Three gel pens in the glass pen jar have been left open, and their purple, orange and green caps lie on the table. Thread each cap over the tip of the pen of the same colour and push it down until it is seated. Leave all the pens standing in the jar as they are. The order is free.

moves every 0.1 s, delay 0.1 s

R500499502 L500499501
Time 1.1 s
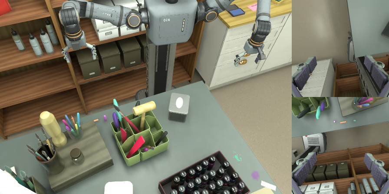C553 R424698456500600500402500482106e411675528 L632730482500600500402500482106e642648559

R499500500500501500500
R493504495498507501500
R484512486496517501500
R471523476494530502500
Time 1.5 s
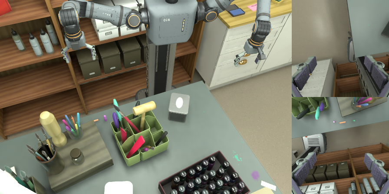C553 R423699454500600499401499487106e411676528 L632730482500600500402500482106e642648558

R458535466492543502500
R447549459491554503500
R441563456490564504500e498558472
R439575458491570505500e502565471
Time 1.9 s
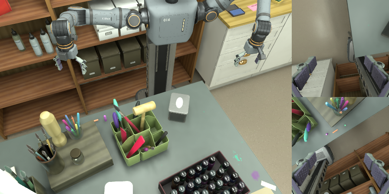C553 R409712443495600492407499537106e409689521 L632730482500600500402500482106e642648558

R442584464492572506500e507568470
R448588472493570507500e512565471 L501500502
R458587480495565508500
R468580488496556509500
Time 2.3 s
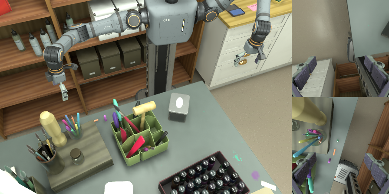C553 R392738432484598493457499590106e412709512 L632730481500600500402500482106e642648559

R479566494497545509500
R487548498498532507500
R493528500498519505500
R497513501499509503500
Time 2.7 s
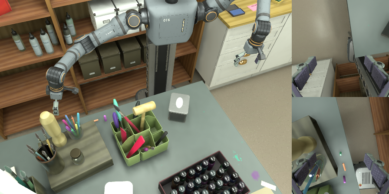C553 R386756430476597500496499600106e416720508 L632730482500600500402500482106e642648559

hold
hold
hold
hold
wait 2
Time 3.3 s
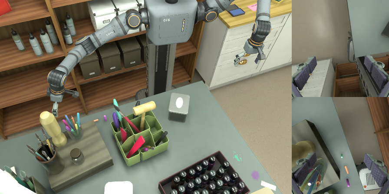C553 R386757430474597500499500600106e416721508 L632730482500600500402500482106e642648559

R502498503
hold
hold
R501498503
hold
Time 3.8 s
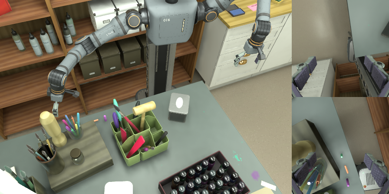C553 R386757431474597500499500600106e416721509 L632730482500600500402500482106e642648559

hold
hold
R502504503500500500460
R505512504501500500460
R509523506501500500460
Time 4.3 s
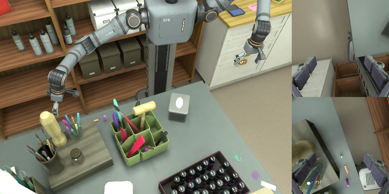C553 R386758431474597500499500600104e416720509 L632730482500600500402500482106e642648559

R513534509501500500460
R515544513502501501460
R517551518502501501460
R520554519502501500466
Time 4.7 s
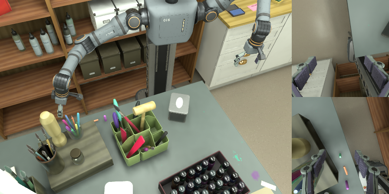C553 R389768433473596502500498600054e414722513 L632730482500600500402500482106e642648559

R523552517501500500500
R526542505498499499500
R527531492497499499500
R522523487
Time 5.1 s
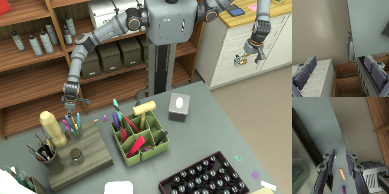C553 R396784437473596502500497600028e415727517 L632730482500600500402500482106e642648559

R514518490498500499500
R507512495
hold
R501501501
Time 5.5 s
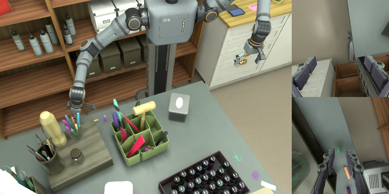C553 R401790434474597501499499600028e419734515 L632730481500600500402500482106e642648559

hold
hold
hold
hold
hold
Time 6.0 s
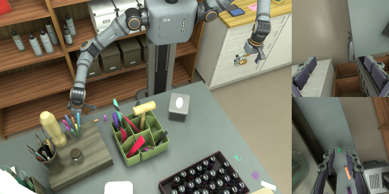C553 R401790434474597500499500600028e419734515 L632730482500600500402500482106e642648559

R499499501
hold
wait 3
R500503501
R500509500
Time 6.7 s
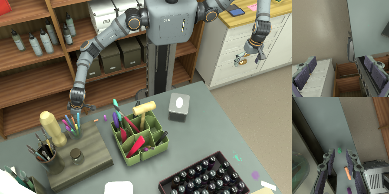C553 R400790433474597500499500600028e419734515 L632730482500600500402500482106e642648559

R500515500499500500500
R501517500
R500517501
R501514501
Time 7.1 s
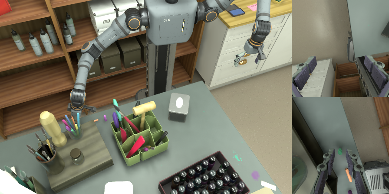C553 R400795433474597500499500600028e421737515 L632730482500600500402500482106e642648559

R500509501
hold
hold
hold
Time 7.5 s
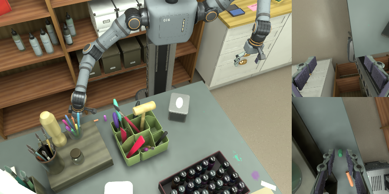C553 R400798433474597500499500600028e422738514 L632730482500600500402500482106e642648559

hold
R501499501500500500472
hold
hold
hold
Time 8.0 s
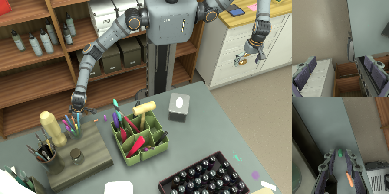C553 R400798433474597500499500600014e422739514 L632730482500600500402500482106e642648559

hold
hold
hold
hold
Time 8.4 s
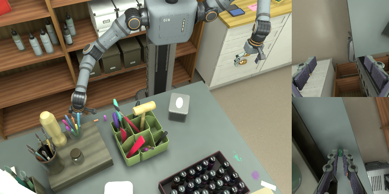C553 R400798433474597500499500600010e422739514 L632730482500600500402500482106e642648559

R500497502 L501497501
R500491502e501493499 L501491501e499491499
R500482502e501484499 L501482501e499482499
R500472501e501475499 L500473502e499474499
R501464501e499469499 L500466502e497468500
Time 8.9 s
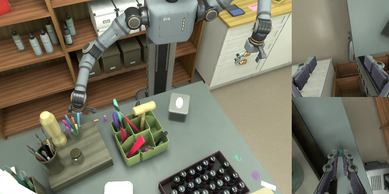C553 R400794433474597500499500600010e422735515 L632726481500600500402500482106e642644559

R501463501e499469499 L500465502e497467500
R501466501e500470499 L501467502e498468499
R500469501e501471499 L501469501e499469498
R500470501e501471499 L501470501e499469498
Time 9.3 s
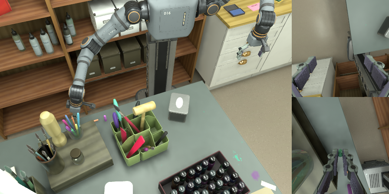C553 R400784433474597500499500600010e421725515 L632716482500600500402500482106e641634559

R500471501e502472499 L501472501e500470498
R500476502e504475499 L501477502e503473497
R500484502
L500493502
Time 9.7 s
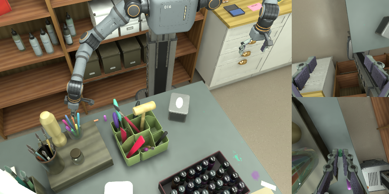C553 R400776433474597500499500600010e422717514 L632708482500600500402500482106e642626559

R501497501
hold
hold
hold
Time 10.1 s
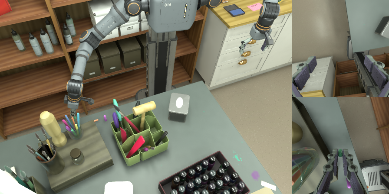C553 R400776433474597500499500600010e422716514 L632708481500600500402500482106e642625558

hold
R501490502
R501481501
R502467499500498500500
R503454495501496500500
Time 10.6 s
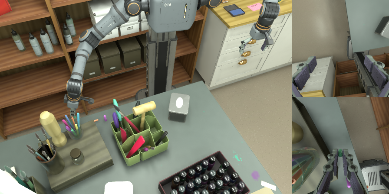C553 R401773433474597500499500600010e421714515 L632708482500600500402500482106e642625559

R505442490502493500500
R506435485502491500500
R508432480501489499500
R507433475500486499500
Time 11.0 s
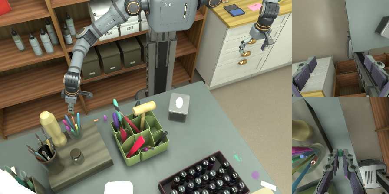C553 R402756429474597499492499600010e420709510 L632708482500600500402500482106e642625558

R508441465498483499500
R509451455497481500500
R511469444498481500500
R513486439499481501500
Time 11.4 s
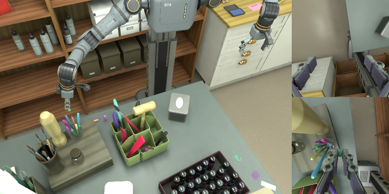C553 R404739419477597493475501597010e428709497 L632708482500600500402500482106e642625559

R515504444500483502500
R514516455500486503500
R510521472 L501499502
R505520487
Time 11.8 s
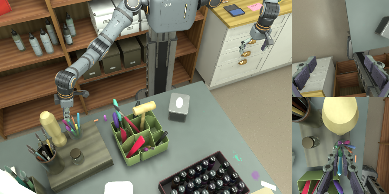C553 R407739402477597490460500591010e441707483 L632708481500600500402500482106e642625559

R502515496
R501508500500499500500
hold
hold
